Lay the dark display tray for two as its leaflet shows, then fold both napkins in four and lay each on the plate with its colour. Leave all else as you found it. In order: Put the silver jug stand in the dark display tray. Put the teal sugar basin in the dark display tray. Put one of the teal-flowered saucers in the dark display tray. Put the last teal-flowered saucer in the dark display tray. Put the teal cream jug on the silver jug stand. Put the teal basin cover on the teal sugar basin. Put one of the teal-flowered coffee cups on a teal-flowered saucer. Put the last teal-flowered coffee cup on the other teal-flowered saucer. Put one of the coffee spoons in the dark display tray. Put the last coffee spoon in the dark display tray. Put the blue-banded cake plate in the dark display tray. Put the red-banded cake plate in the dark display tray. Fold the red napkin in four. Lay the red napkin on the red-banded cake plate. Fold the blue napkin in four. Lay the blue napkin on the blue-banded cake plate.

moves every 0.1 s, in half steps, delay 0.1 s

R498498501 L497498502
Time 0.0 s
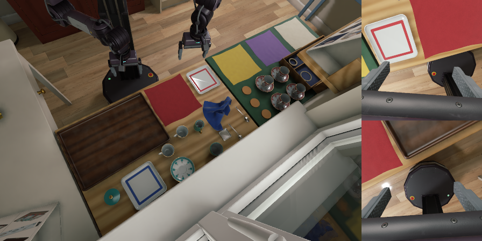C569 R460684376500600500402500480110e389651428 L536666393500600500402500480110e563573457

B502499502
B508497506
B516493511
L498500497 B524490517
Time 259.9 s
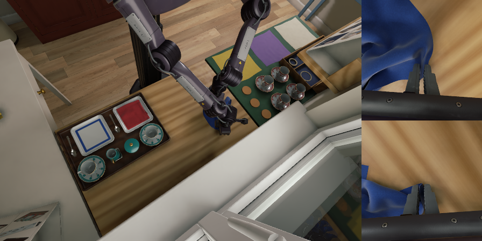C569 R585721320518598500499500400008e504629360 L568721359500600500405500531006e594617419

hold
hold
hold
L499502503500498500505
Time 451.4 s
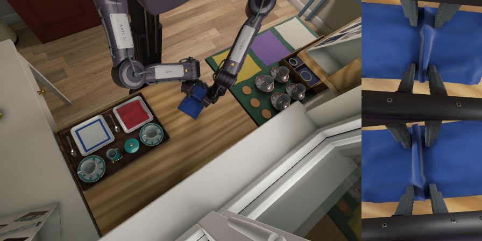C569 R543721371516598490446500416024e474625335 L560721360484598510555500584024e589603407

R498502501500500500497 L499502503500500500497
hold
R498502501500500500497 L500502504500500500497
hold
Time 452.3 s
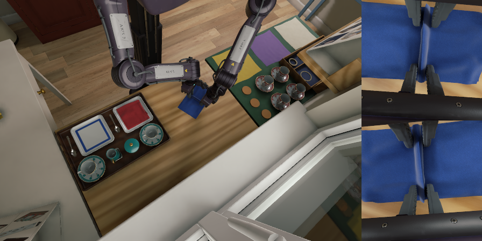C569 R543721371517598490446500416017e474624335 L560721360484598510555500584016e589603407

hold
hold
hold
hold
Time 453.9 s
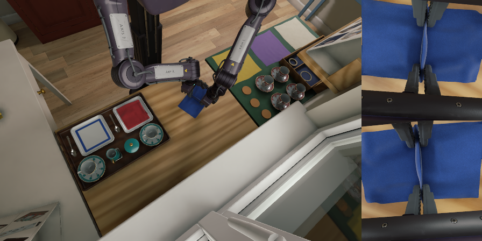C569 R543721371517598490446500416003e474625335 L560721360484598510555500584008e589603406

hold
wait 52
R498498501 L499500503
R498494501 L499496503
R498492501 L498492501
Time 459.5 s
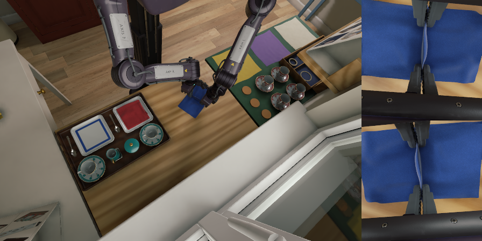C569 R543721371517598490446500416003e474625335 L560720360484598511555500584003e589602407

R498490501 L498490501
R498488501 L499488503
R499488503 L499488503
R499486503 L499486503
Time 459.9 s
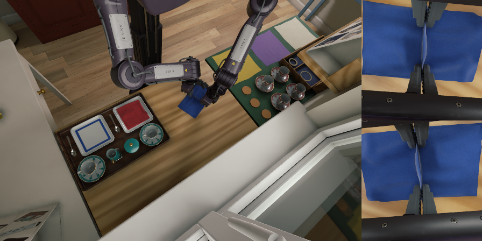C569 R543719371517598490446500416003e473624335 L559719360484598510555500584003e590601407

R499482503 L501482502
R501476502 L501476502
R498472501 L499472503
R498468501e506488491 L499468503
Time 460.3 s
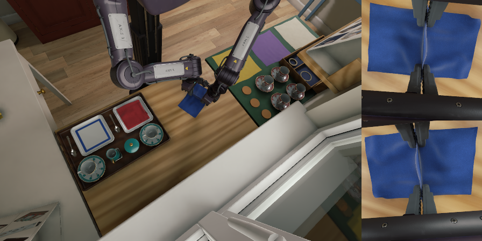C569 R543715371517598490446500416003e473624334 L560715360484598511555500584003e591599407

R499466503 L499466503
R499466503 L501466502e508474502
R498466501 L499466503e506474499
R498466501 L499466503
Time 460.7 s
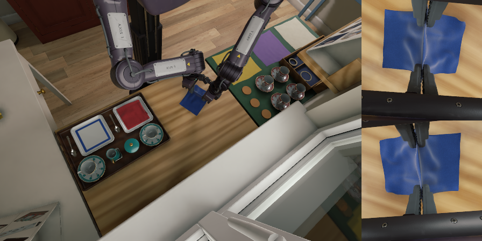C569 R543708371517598490446500416003e474621333 L560708360484598510555500584003e594594408

R498466501 L499466503
R499468503 L498466501
R499468503 L498468501
R499472503e512486493 L501472502
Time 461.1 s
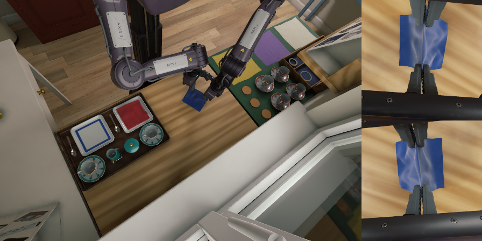C569 R543701371517598490446500416003e474620332 L560701360484598510555500584003e597589409

R499476503e515480491 L499476503
R498482501501496502500e513478490 L499480503500496500500
R497486499501494502500e508478490 L500484504500494500500
R497486499500492500500e505478490 L500488504500492500500
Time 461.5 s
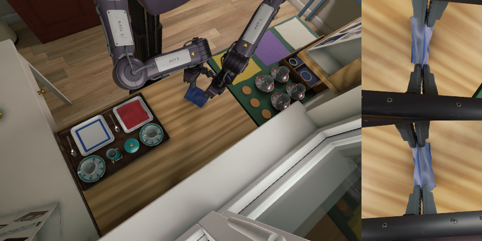C569 R543695371516598490447500415003e476616330 L560695360484598510554500584003e598586410

R497486499500490500500e504476488 L500488504500490500500
R497488499500488500500e503478489 L501486506500490500500
R499488498500490500500e501480490 L503486505500490500500
R497488499500490500500e499484491 L501488506500488500500
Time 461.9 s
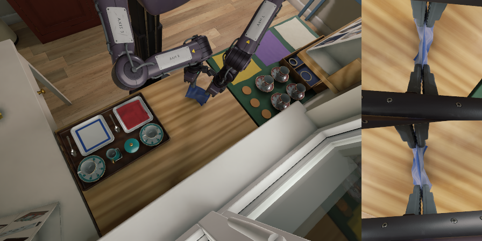C569 R542693370517598491453500412003e477611327 L560693361483598509548500588003e600585412

R497488499500490500500 L500488504500490500500
R497492499 L499492503500494500500
R500496500500498500500
hold
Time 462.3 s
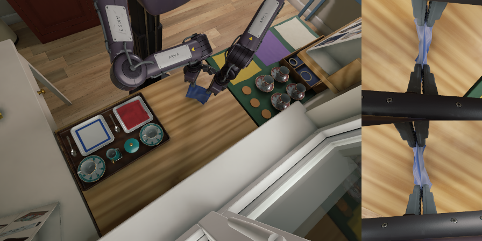C569 R542691370517598493459501409003e477609326 L560691362482598508541500591003e602585413

R499498503
hold
L499498503
hold
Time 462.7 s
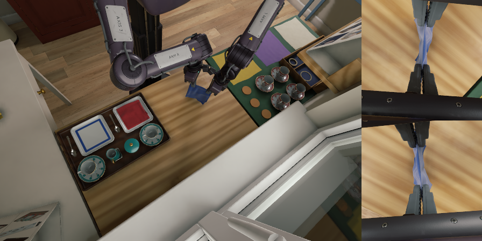C569 R542691370518598493459501409003e477608326 L560691362482598508541500591003e602585413

R498494501500496500500 L500494504499496498500
R497490499500490500500 L500490504500490500500
R497488495500484500500 L501488506500484500500
R497488495500480500500 L504488510500480500500
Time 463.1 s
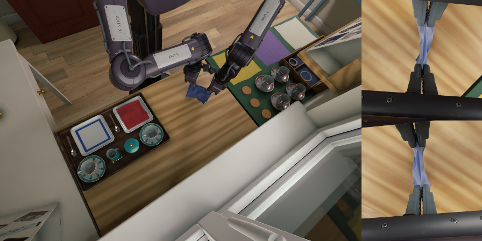C569 R542689369518598494464501407003e476608325 L561689362482598507537500593003e603585414

R499486494500476500500 L504488510500476500500
R498486492499474498500 L502486511500474500500
R498488492500472500500 L501486513500472500500
R498488492498472501500 L500488512500472500500
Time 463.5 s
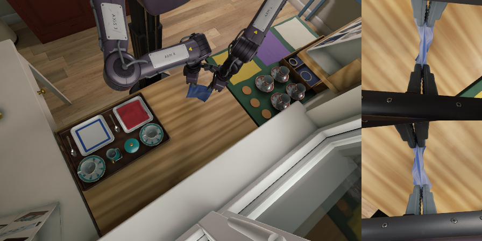C569 R542687367519598497482501402003e473605323 L561687364481598504519500598003e606585418

R498488492500474500500 L502488511500472500500
R499488491500474500500 L502488511500472500500
R499486491500472500500 L500486512500474500500
R500486493500472500500 L498488513500474500500e509496515
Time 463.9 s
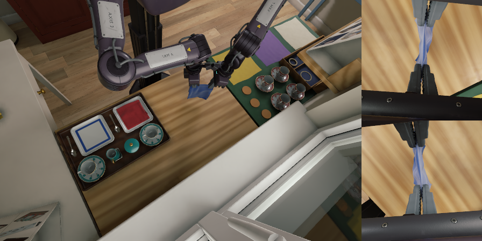C569 R542684365519598501502500400003e470602322 L562684366481598500498500600003e610586424

R500488493500472500500 L497488511500472500500
R500488493500474500500 L499488510500472500500
R502488492500474500500 L497488511500474500500
R502486492499472498500 L497486511500474500500
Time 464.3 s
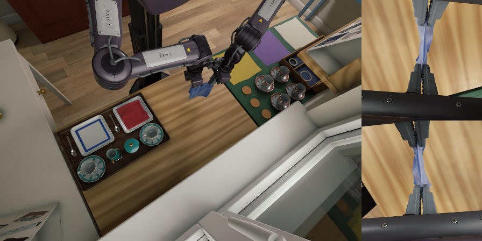C569 R542682363519598505523501403003e469600321 L562682368481598496477500597003e612585428

R502486492499472498500e502482496 L497486511500472500500
R503486493500474500500 L496488509500472500500
R503488493500474500500 L496488512500474500500
R505488492498472501500 L495486510500474500500
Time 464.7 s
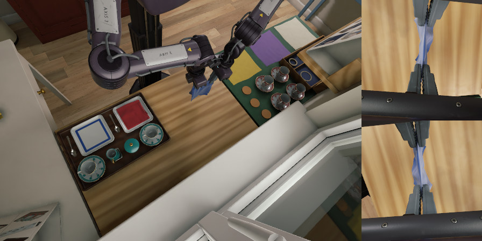C569 R543679361518598509543500410003e468596320 L561679370482598492457500590003e614586431

R505488492498472501500 L495486510500472500500
R505486492500474500500 L495488510500472500500
R504486495500474500500 L494488509500474500500
R504488495500474500500 L494488509500474500500
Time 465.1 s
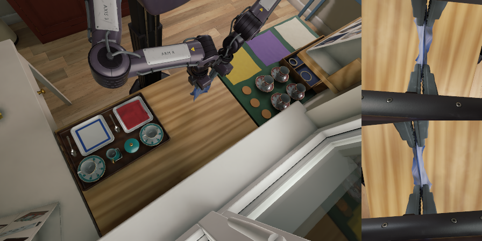C569 R544676359515598512561500420003e469594319 L560677372484598488439500580003e615587434

R506488494500472500500 L492488510500472500500e501496502
R507486493500472500500 L494488509500472500500
R506486494500474500500 L493486507500474500500
R507488496500474500500 L491488508500474500500
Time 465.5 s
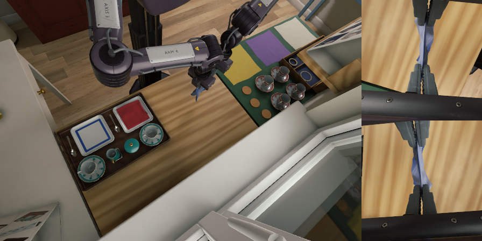C569 R546674358512598515576500435003e471591319 L559674373487598485424500565003e616586435

R507488496500474500500 L493488507500474500500
R505490497499478498500 L493490507500478500500
R502492499499486498500 L496494505500486500500
hold
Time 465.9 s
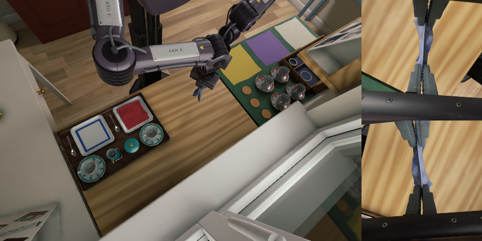C569 R547672357510598517586500449003e473589319 L558672374490598483414500551003e616586436

hold
hold
hold
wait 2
B500497498
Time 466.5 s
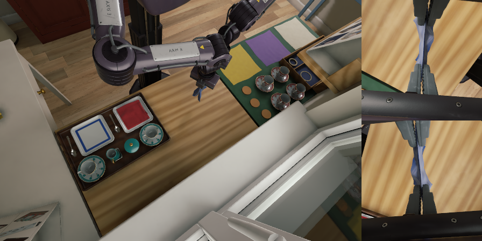C569 R547672357510598517587500450003e473589319 L558672374490598483414500550003e616587436

B501490493
L496498500 B502481487
R492500495500500500500 B503472481
B504464476
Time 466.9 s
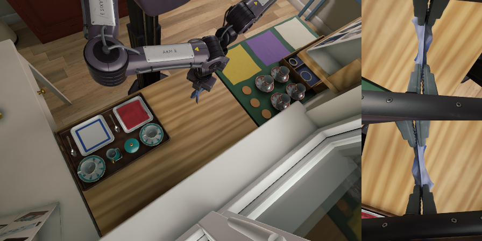C569 R542672352510598516585500448003e468589317 L552672369489598483415499553003e612587430

B504456471
B505450467
B505446464
B505443461
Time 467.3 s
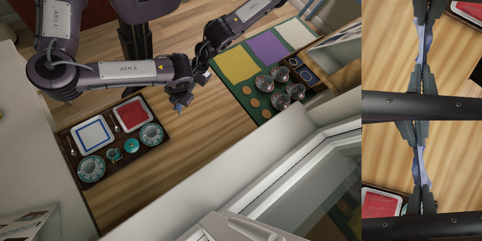C569 R518672333512598515580500440003e444589306 L530672349488598485420500560003e597587407

R499498503 B504439459
B505437457
B505437457
B505437458
